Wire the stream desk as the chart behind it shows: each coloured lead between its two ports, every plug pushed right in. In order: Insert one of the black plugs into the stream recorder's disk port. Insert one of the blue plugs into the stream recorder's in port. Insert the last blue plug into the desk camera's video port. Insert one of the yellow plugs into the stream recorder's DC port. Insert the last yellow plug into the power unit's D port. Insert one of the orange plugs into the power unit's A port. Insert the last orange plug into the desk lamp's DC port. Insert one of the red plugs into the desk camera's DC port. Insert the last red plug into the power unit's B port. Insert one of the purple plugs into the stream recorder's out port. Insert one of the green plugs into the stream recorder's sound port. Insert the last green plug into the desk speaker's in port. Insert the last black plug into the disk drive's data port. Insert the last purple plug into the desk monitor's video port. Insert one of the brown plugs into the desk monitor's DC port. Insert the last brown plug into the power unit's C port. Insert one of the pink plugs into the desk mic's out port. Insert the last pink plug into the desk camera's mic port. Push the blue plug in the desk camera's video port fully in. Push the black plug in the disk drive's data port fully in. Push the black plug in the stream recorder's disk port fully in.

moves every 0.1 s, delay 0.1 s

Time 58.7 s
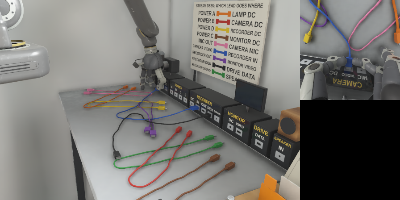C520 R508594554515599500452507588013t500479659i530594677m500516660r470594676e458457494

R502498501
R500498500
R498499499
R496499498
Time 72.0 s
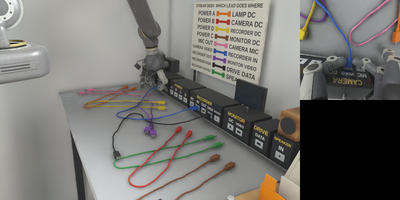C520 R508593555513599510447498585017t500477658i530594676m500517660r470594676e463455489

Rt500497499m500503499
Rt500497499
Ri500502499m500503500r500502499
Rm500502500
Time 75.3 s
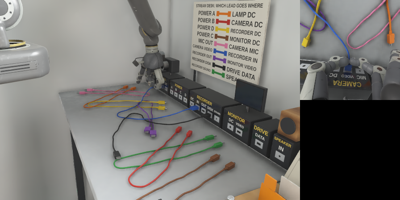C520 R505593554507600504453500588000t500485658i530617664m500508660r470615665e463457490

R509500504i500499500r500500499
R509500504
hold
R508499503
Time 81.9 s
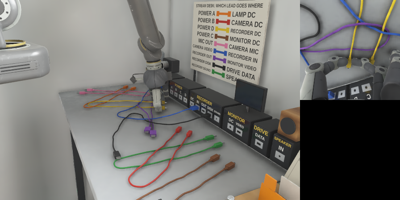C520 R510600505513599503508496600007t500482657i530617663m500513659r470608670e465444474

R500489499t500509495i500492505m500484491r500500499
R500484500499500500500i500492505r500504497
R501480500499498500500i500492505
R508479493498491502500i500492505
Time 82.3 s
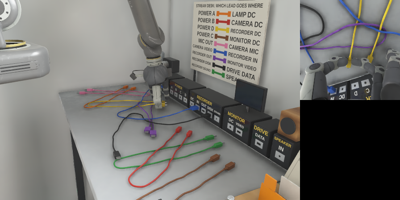C520 R510596504513599503508496600007t500482657i530607670m500513660r470601675e463441473

R516481485496482504500
R525487478494475505500
R530495476493470505500
R530501478493472504500
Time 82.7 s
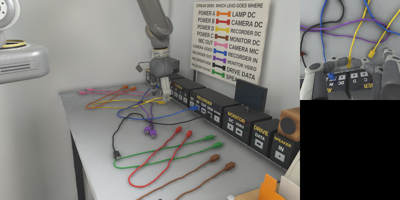C520 R516588498508600499482502598007t500482657i530600674m500513660r470601674e466439463

R528504483494477503500
R523508492496485501500
R517511499498494500500
R511509502
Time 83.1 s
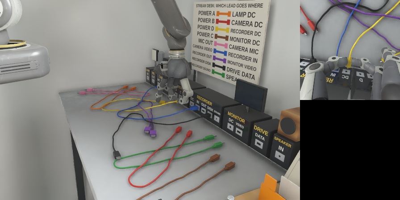C520 R528589491505600493449508586007t500482657i530600675m500513660r470601674e474446457

R506505501
R502502500500500499500
hold
hold
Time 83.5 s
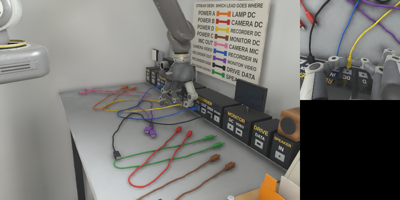C520 R531592491505600492448509585007t500482657i530600675m500513660r470601674e476449458

hold
R502499501
R504499502
R505500502501499500500
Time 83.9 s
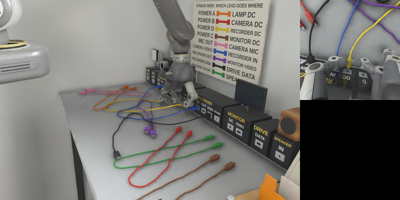C520 R532592491505600492448509585007t500482657i530600675m500513660r470601674e476449458

R506500502
R506500502
R505500502
R504500502t500508496i500499500m500487493
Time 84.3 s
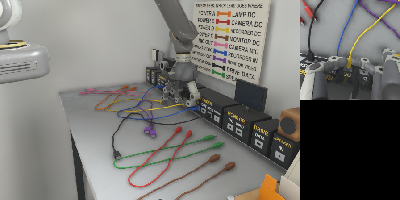C520 R534592493505600493447509585007t500482657i530600675m500513660r470601674e477451457

R503500501t500507497m500488494r500506496
R503500501i500499500
Rt500508496i500498501m500487493
R502500501t500509495i500497501m500485491r500506496
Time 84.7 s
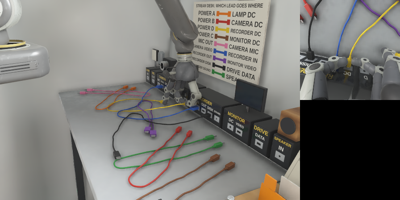C520 R535592493505600493447509584007t500482657i530598675m500513660r470602674e477451458

Rm500484491
Rt500511494i500498501m500482489
R503500501500500500500t500512493i500499500m500481488
R505500502500499500500t500513493m500479488
R507500503500498501500
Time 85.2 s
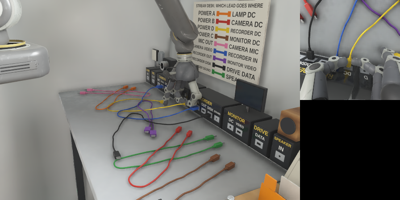C520 R535592493506600493446509584007t500482657i530595676m500513659r470602674e477452458

R508500503500498501500
R510500504
R511500505500499500500
R512500506
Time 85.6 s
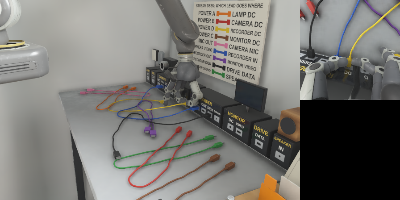C520 R536592493505600493444509582007t500483657i530595676m500513660r470603673e478453457

R513500507
hold
hold
hold
R506500504
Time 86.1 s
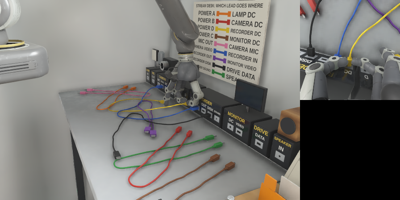C520 R536592493506600493443509581007t500483657i530595676m500513660r470603673e478452457

R501501502t500509495m500484491r500503499
R500501501t500503499m500494498r500502499
Rt500499500m500501500r500501499
Rt500498500m500502500r500502499
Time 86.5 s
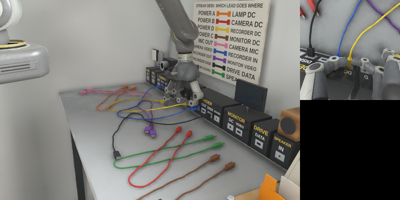C520 R536592493506600493443509582008t500482657i530595676m500513660r470604673e477452457

Rt500496500m500503500
Rt500496500m500502499r500504498
R501500501i500504498m500503499r500501499
Rt500496500r500499501
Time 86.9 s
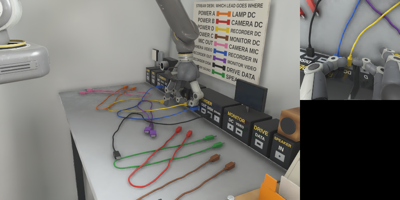C520 R536592493506600493443509582013t500480656i530595676m500517660r470606671e477452457

R500501500t500497501m500502500r500499500
R497502499500504499500t500499500
R493502498501507497500r500502499
R490502497502508496500t500499501r500506496
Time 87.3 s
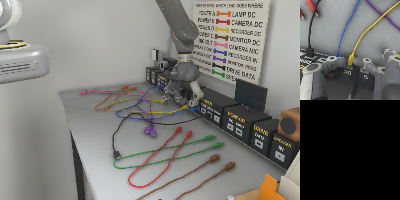C520 R536592493507600494445509583017t500478656i530598674m500519660r470604673e477451458

R490502497502507496500r500501500
R494501499501504497500t500500501i500502499
Rt500502501i500512493r500508495
Rt500502501i500519489r500510493
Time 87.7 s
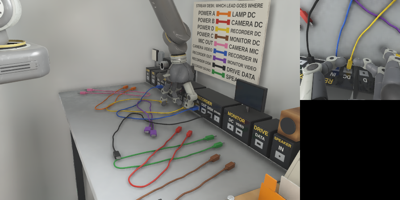C520 R532593492512599495454510588018t500477657i530598674m500519660r470608671e474447459

Rt500504501i500524484m500496500r500517486
Rt500505500
Rm500495500r500508493
Rt500504500m500495500
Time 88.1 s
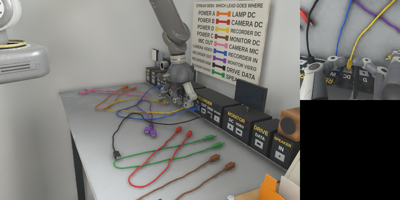C520 R532593492512599495454510588013t500480658i530622660m500516660r470621660e474447460

Rt500503500m500495500
Rt500503500m500495500
Rt500504500m500495500
Rt500504500m500496500
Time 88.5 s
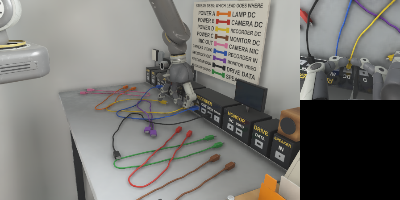C520 R532593492512599495454510588002t500485658i530624657m500510660r470625657e474447460

Rt500504500m500497500
Rt500504500
Rt500501499m500497499
R500499500t500504497i500497502m500491495r500495504
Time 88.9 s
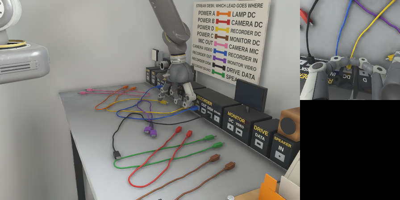C520 R532593492512599495454510588000t500488659i530624657m500508661r470625657e474447460

R501498501t500508494i500494505m500485491r500493506
R503498502t500511493i500493506m500481488r500493506
R505499502t500511493i500492506r500492506
R505500502i500492506r500492506
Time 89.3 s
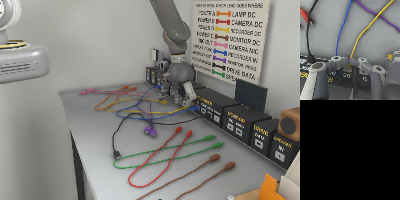C520 R533592493512599495453510588000t500489657i530620661m500506659r470619662e474447460

R505500502i500492506r500492506
R504500502i500492505r500492505
R504500502i500492505r500492505
Ri500492505r500492505
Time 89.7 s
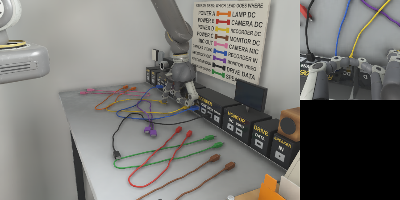C520 R535592494512599495453510588000t500489657i530609669m500506659r470611668e475449460

Ri500492505r500492505
Ri500492504r500492505
Ri500495503r500492505
R503499499i500498501m500483489r500494503
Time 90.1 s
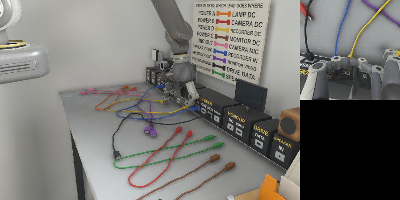C520 R535592494512599496452510587000t500489657i530601674m500506659r470608670e475449459

R501498498t500505496i500507496m500490493r500499500
R497495497499502501500t500496500i500515491m500504498r500506496
R488490494501502504500t500489502i500516490m500514501r500518487
R480487491504502507500t500489502i500516489m500515501r500518487
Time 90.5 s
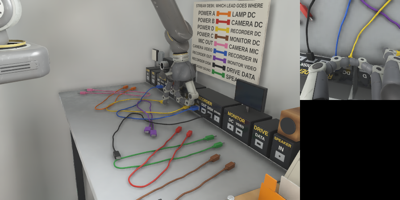C520 R534591494511599496452509587000t500487657i530608670m500507658r470608669e474446457

R480489490505501508500t500491501i500512490r500513490
R486492493504500508500i500510492
R492496497
R497499499501501502500
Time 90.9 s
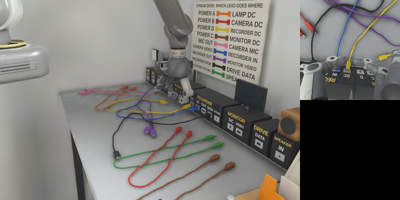C520 R526586490501600501453499588020t500477658i530623658m500521660r470625657e474443449

R499500500
hold
R500501500
R499507501500504500500
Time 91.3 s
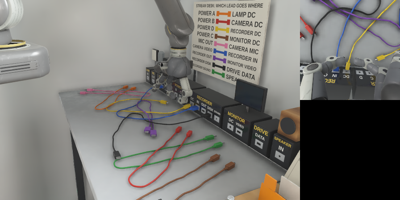C520 R526586490500600502454498589021t500477658i530625657m500521660r470625657e474443448

R498513502499509500500t500505500m500496500
R497519504499514501500t500503499m500498499r500499501
R497523505500516500500t500505498i500497502m500494497r500496503
R498523503500511500500t500500499i500500499m500499500r500499500
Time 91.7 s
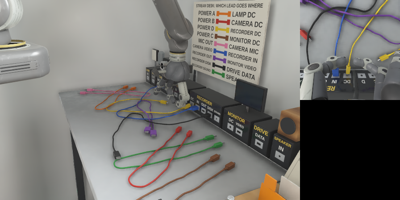C520 R525592491499600501466498594017t500479658i530625657m500519660r470625657e475447452

R498520501500506500500t500502499i500499501m500496499r500498502
R499514501t500501501i500504496m500500502r500503497
R500508500t500501500i500504496m500498499r500501500
Rt500500501i500504496m500501501r500501499
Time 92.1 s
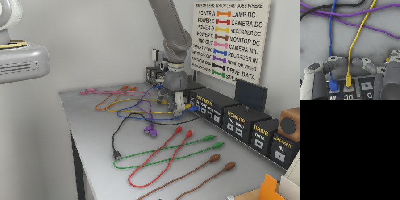C520 R524601492499600501477499597012t500481657i530621660m500516659r470624658e478452455

Rt500501500i500503497m500497499r500501499
Rt500502499i500499500m500495498r500497503
Rt500504499i500496504m500492497r500493506
Rt500506498i500493505m500491496r500493506
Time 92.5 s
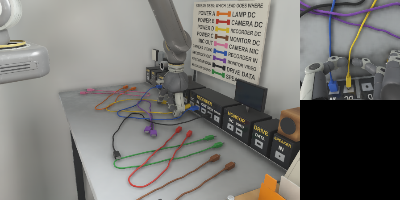C520 R524601492499600501477498597007t500482656i530619662m500513658r470622659e478452455

Rt500506498i500492506m500492497r500492506
Rt500505499m500494498r500492506
Rt500505499i500492506m500494498r500492506
Rm500494498r500492506
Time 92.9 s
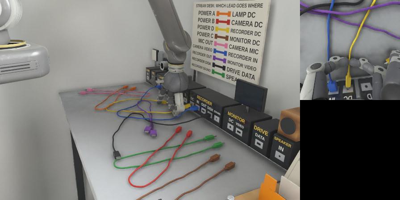C520 R524601493499600503477497597000t500486656i530617664m500508657r470617664e478452454

Rt500506498i500492506m500493497
Rr500492506
Rt500506498i500492506m500492497
hold
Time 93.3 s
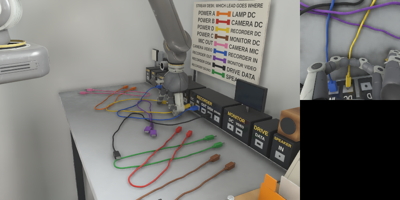C520 R524601493499600503477497597000t500488656i530615665m500508657r470615665e478452454

hold
Rt500506497m500492496
Rm500491496
R500502497
R500500497t500506497
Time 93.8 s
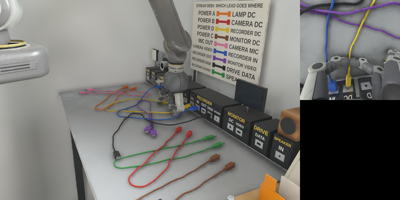C520 R524601493499600504477496597000t500488657i530613666m500507658r470614666e478452454

R498497497t500507497
R497492497
R494488497
R491486497m500491495
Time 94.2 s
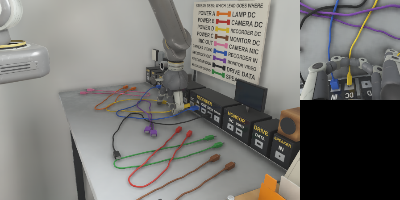C520 R523598491499600502477497597000t500489657i530609670m500507659r470609670e477450454

R486487495t500507496
R482490493
R479493492
R477495491
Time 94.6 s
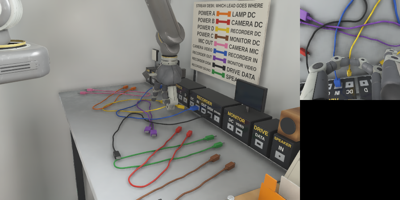C520 R516593489500600502477498597000t500489658i530608670m500507659r470608670e473443453

R475495490
R474495490
R474496490
R474496490
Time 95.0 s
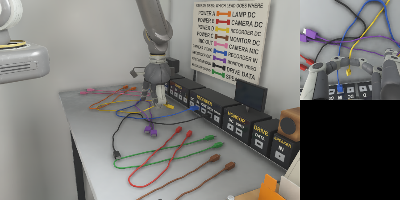C520 R505591485500600502477498597000t500489658i530608670m500507659r470608670e468437452

R474496489
R474496489
R477501491
R481509493
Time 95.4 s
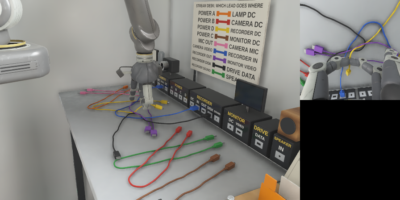C520 R492590479500600502477498597000t500489658i530608670m500507659r470608670e462431451

R486515495
R492518497
R496517498
R498512499
